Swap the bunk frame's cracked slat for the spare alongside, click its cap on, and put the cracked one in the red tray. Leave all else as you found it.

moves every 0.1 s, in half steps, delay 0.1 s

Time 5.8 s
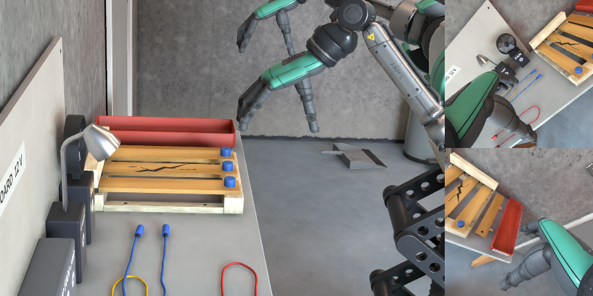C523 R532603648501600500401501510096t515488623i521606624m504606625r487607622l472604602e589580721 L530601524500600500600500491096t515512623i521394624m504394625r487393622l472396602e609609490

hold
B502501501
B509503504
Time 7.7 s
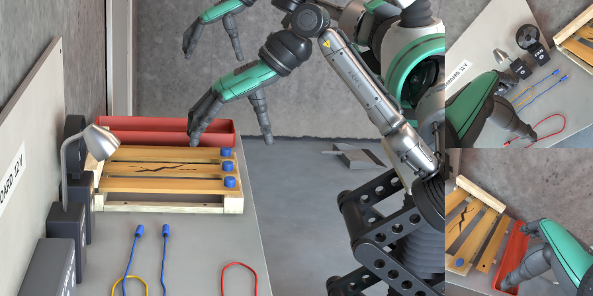C523 R501603630501600501400501501096t515488623i521606624m504606625r487607622l472604602e551580707 L510601507500600500600500500096t515512623i521394624m504394625r487393622l472396602e592609480

hold
hold
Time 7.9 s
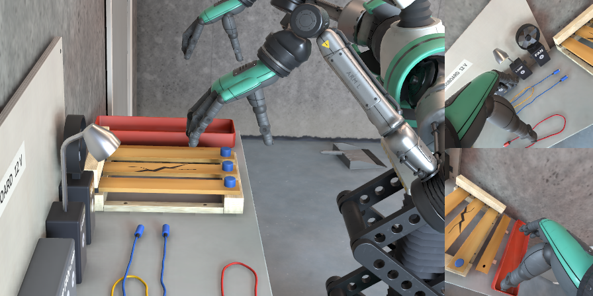C523 R501603630501600501400501501096t515488623i521606624m504606625r487607622l472604602e551580707 L510601507500600500600500500096t515512623i521394624m504394625r487393622l472396602e592609480

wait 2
Lr500503501
Li501500500m501500500r500525500l501510505
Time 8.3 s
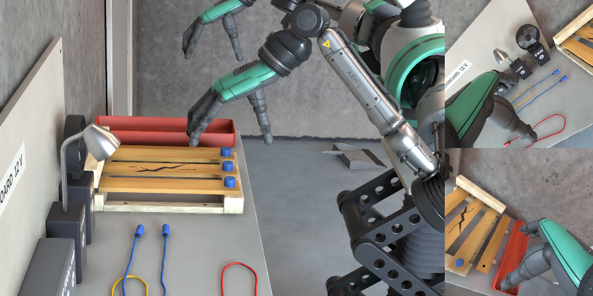C523 R501603630501600501400501501096t515488623i521606624m504606625r487607622l472604602e551580707 L510601507500600500600500500096t515512623i521394624m504394625r487393622l472396602e592609480

Li502500500m502500500r501555484l504540505
Li502500500r502558458l507562483
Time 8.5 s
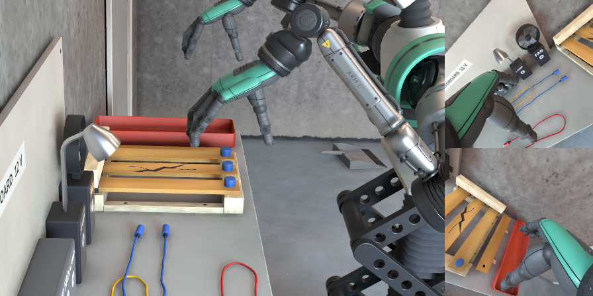C523 R501603630501600501400501501096t515488623i521606624m504606625r487607622l472604602e551580707 L510601507500600500600500500096t515512623i521394624m504394625r487401623l472398604e592609480

Lr502537446l506551456
Lr501512463l503523457
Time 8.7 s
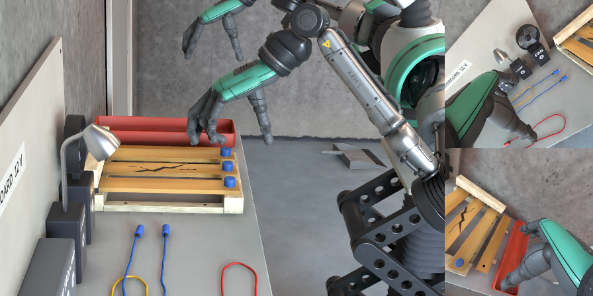C523 R501603630501600501400501501096t515488623i521606624m504606625r487607622l472604602e551580707 L510601507500600500600500500096t515512623i523395624m506394625r488448604l476439606e592609480

Lr501501485l500502475
Ll500499494
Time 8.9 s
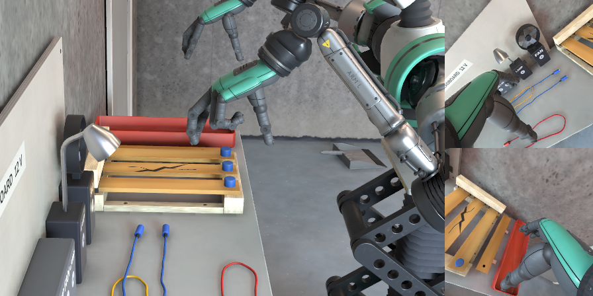C523 R501603630501600501400501501096t515488623i521606624m504606625r487607622l472604602e551580707 L510601507500600500600500500096t515512623i523394624m506394625r490460570l479463569e592609480

Lr500500499l501500498
Ri499500500m500491500r500498500 Ll501500498
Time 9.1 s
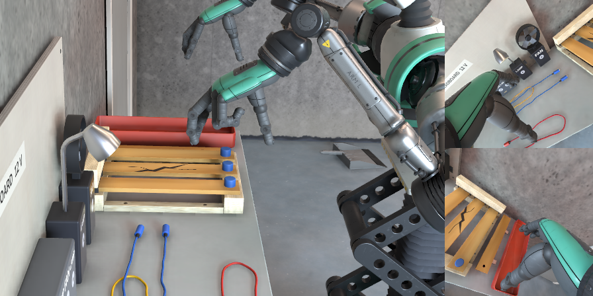C523 R501603630501600501400501501096t515488623i521606624m504606625r487607622l472604602e551580707 L510601507500600500600500500096t515512623i523394624m506394625r490460567l478462562e592609480

Ri497500500m500470494r500475500l501490505
Ri495500500m501448474r501445484l504460505
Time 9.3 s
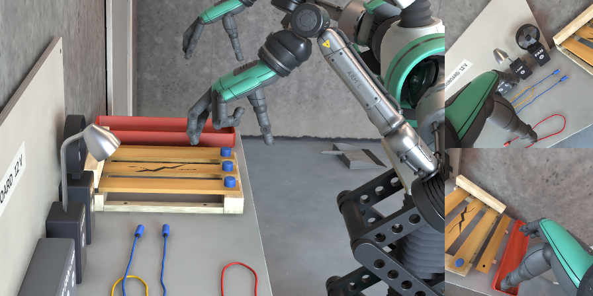C523 R501603630501600501400501501096t515488623i521606624m504604625r487606622l472604602e551580707 L510601507500600500600500500096t515512623i523394624m506394625r490460567l479462562e592609480

Ri495500500m502450454r502442458l507438483
Rm502471458r502463447l506449456
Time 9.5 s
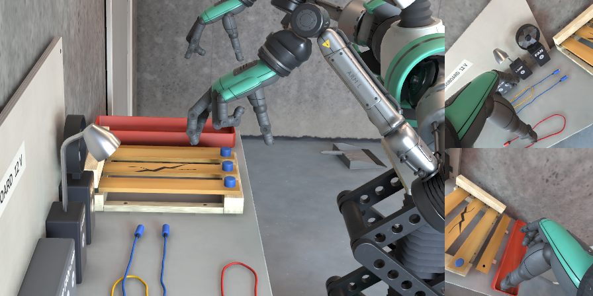C523 R501603630501600501400501501080t515488623i517605624m505561609r488563614l475576610e551580707 L510601507500600500600500500096t515512623i523394624m506394625r490460566l479461560e592609480

Rl503477457
Rl500498475
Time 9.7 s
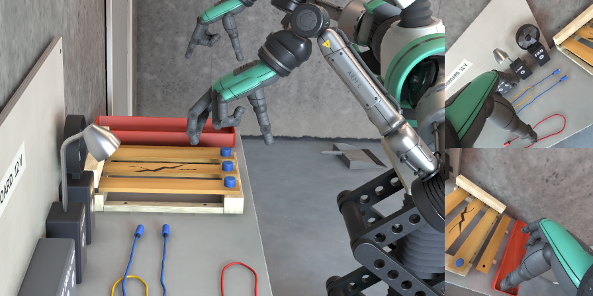C523 R501603630501600501400501501072t515488623i515605624m506544579r489540574l479538575e551580707 L510601507500600500600500500096t515512623i523394624m506394625r490460566l479461560e592609480

Rm500500498r500501497l500501494
Rr500500498l501500498
